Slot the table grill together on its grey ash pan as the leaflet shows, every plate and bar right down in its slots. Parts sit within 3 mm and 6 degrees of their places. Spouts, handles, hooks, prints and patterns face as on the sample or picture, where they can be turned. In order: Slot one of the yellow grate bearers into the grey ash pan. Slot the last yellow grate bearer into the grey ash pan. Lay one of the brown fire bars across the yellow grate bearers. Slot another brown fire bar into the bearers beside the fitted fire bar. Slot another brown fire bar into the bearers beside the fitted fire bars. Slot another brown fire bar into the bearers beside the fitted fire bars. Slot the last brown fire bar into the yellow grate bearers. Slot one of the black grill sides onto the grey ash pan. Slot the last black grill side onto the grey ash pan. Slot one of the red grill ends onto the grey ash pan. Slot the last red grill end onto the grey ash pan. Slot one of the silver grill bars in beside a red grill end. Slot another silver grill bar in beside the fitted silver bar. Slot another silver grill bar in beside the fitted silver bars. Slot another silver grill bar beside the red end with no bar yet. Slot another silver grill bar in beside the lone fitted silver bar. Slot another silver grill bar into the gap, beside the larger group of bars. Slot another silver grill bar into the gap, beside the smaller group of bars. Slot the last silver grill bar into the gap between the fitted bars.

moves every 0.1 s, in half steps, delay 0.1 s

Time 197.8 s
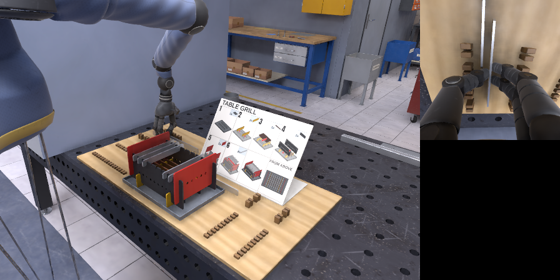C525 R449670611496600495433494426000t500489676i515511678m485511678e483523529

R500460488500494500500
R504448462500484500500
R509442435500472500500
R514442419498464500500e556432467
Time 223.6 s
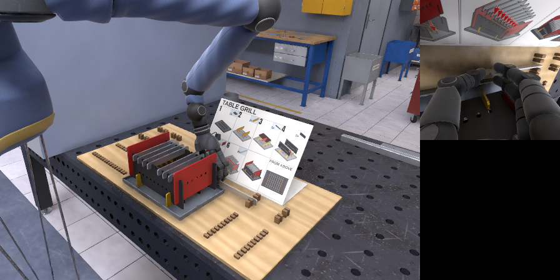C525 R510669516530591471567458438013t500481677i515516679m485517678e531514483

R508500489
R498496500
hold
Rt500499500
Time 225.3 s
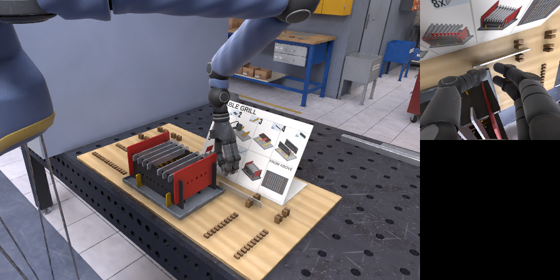C525 R519654507511597479545476414012t500482677i515516679m485517678e547505449

R518508479525548506500
R516508478524548504500
R514508480524548502500
R513510482524548502500
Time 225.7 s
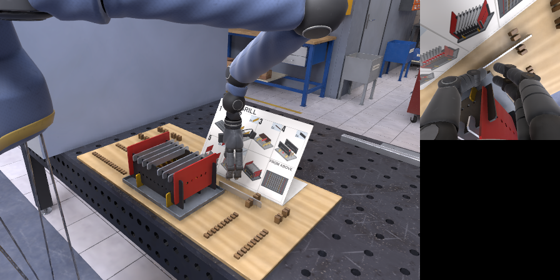C525 R523655503501600495511495401012t500482677i515516679m485517678e551509422

R513510482522548500500
R511510482519550497500
R509508485515550494500
R509508485511550496500
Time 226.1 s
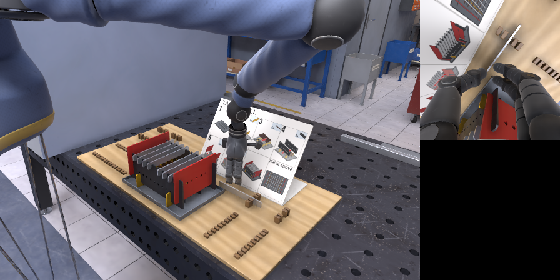C525 R527657499503599511473511404012t500482677i515516679m485517678e552511405

R508510487507550497500e500500488
R508512487502548498500
R506516491500536500500
R503520494500520500500
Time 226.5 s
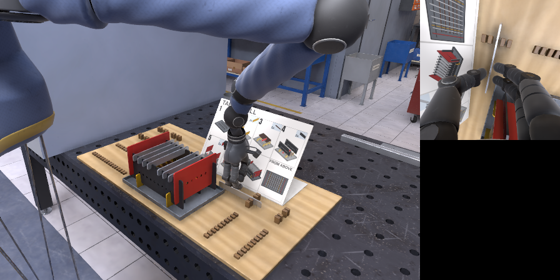C525 R529659497510599513440517422012t500482677i515516679m485517678e552512402

R498516498500508500500
R496510497
R498506498
hold
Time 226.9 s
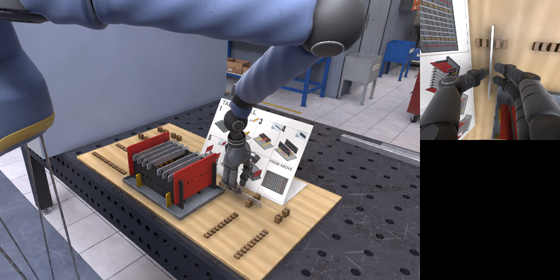C525 R530663496511599512433516428012t500482677i515516679m485517678e551514403

R498500500
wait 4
R498500500
hold
hold
R498510502
R498522502498500498500
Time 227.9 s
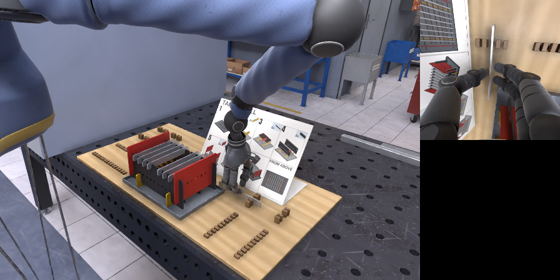C525 R530663496511599512433516428012t500482677i515516679m485517678e551514404

R498524502
R496522499
R496514497
R498506498
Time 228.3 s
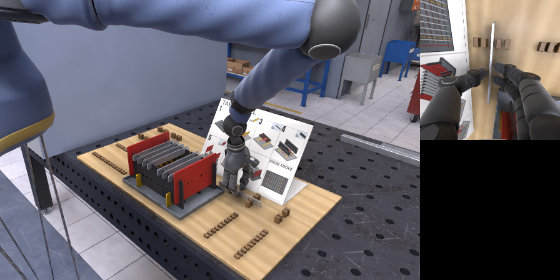C525 R530668497512599511433516428012t500482677i515516679m485517678e551516407

R498502500
hold
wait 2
Rt500505500i500494500m500495500
R496502497
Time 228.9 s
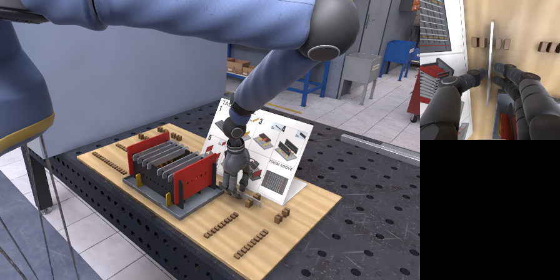C525 R530669497512599511433516428012t500482677i515516679m485517678e551516408

Rt500505500i500494500m500495500
R498502500t500506500i500494499m500494500
R498502500t500501500i500498499m500495500
R498504500t500503498i500497498m500498499
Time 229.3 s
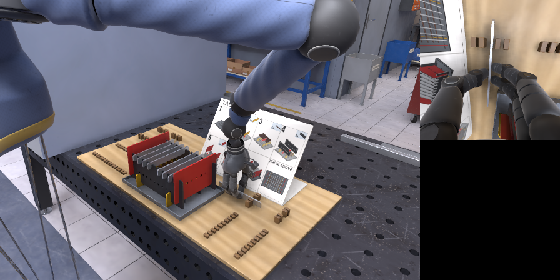C525 R530669496512599511433516428002t500487677i515511679m485511678e551516408

R498502500t500507496i500494497m500496497
Rt500512494i500491496m500494496
R498498500t500512494i500490496m500492496
R498494500t500511495
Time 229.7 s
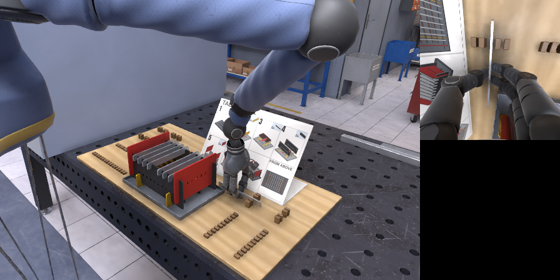C525 R530670497512599511433516428000t500488676i515510678m485511678e551517408

R498476500
R496454499500502500500
R488426500500508500500e502470476
R475406502500514500500e501466480
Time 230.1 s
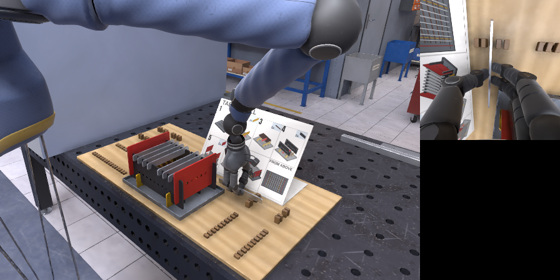C525 R530665497512599511432516428000t500488676i515510678m485510678e551515405

R469398505500520500500e500468486
R464400506498524502500e501474496
R458402507498530502500e500472510
R448406507495538503500
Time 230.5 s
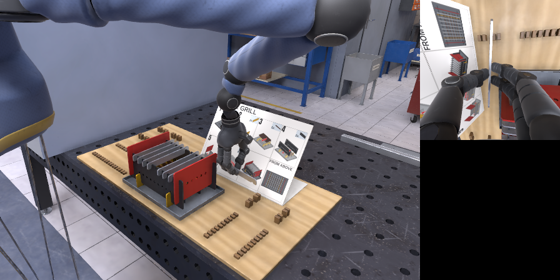C525 R524643498513599510423516438000t500488676i515510678m485510678e552508402

R438422510495546507500
R429444510494550509500
R427468512494552511500
R427490512494554511500e501492557
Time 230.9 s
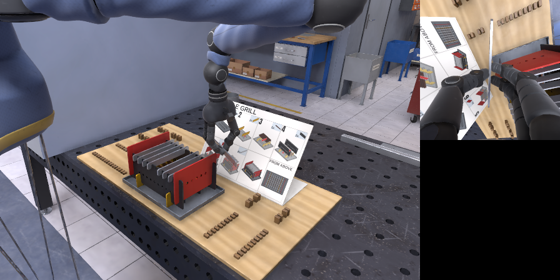C525 R512626500511599504406512467000t500488676i515509678m485510678e552504409

R427500512496556511500e500494549
R427500512500554512500
R427502510500554512500
R428506508502554512500
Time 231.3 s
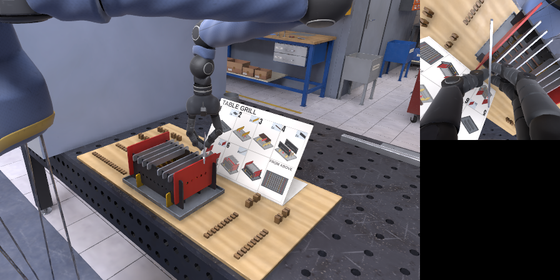C525 R496625503503600499400503508000t500488676i515509678m485510678e552503421

R428516508504554511500
R428524508504554511500
R432524509503548507500e495514530
R442520508502542502500
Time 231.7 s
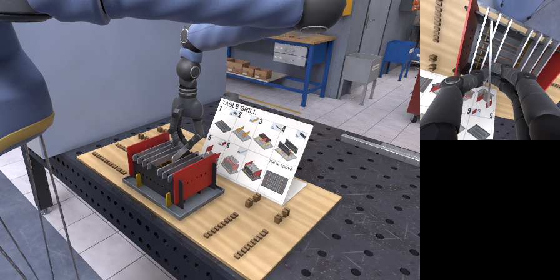C525 R480628505495600502412495548000t500488676i515509678m485510678e551508428

R458522507502530502500
R476524500500516500500
R490516498500506500500
R496510497
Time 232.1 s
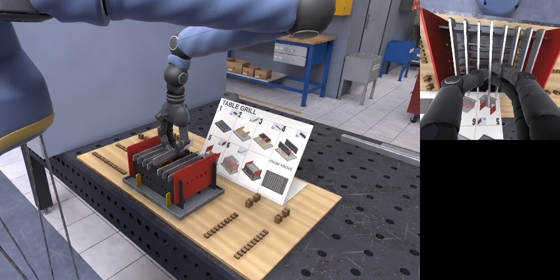C525 R471633507495600503426494567000t500488676i515509678m485510678e549511436

R498506498
hold
hold
R498500500
R498500500
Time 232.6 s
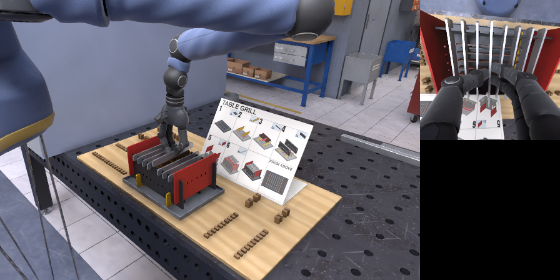C525 R471635507495600504426494567000t500488676i515509678m485510678e549512436

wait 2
R498504498500504500500
R498508498500506502500
R498512500
R498516500500502500500
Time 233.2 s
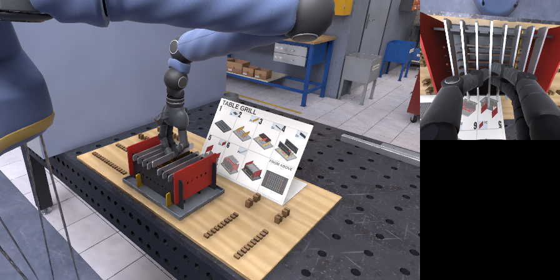C525 R471636506494600504428493569000t500488676i515509678m485510678e549513435

R496516497
R496514497
R496512499
hold
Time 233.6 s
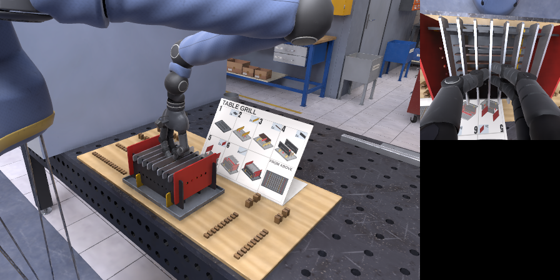C525 R471639506494600503429493570000t500488676i515509678m485510678e549514436

R498502500
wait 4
Rt500510496i500491497m500491496
hold
hold
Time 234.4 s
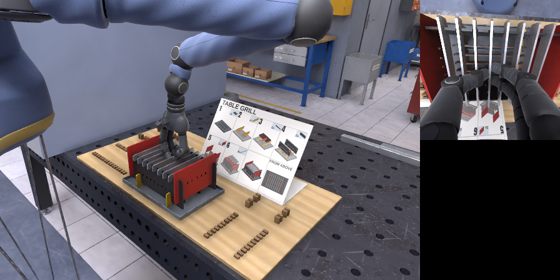C525 R471640507494600504429493570000t500488676i515509678m485510677e549515436

hold
Rt500506498i500495498m500495498
Rt500501500i500499500m500499500
Rt500499500i500501500m500501500
Rt500497500i500503500m500503500
Rt500496500i500504500m500504500
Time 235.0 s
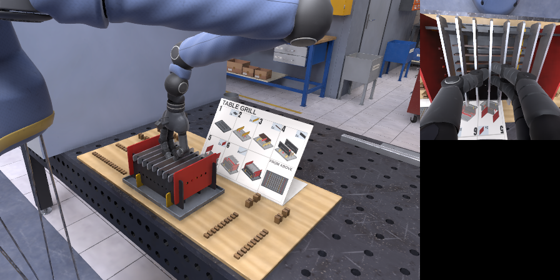C525 R471640507494600504429493570001t500487676i515510679m485511678e549515436

Rt500496500i500504500m500504500
Rt500495500i500505500m500505500
hold
Rt500494501i500505501m500505501
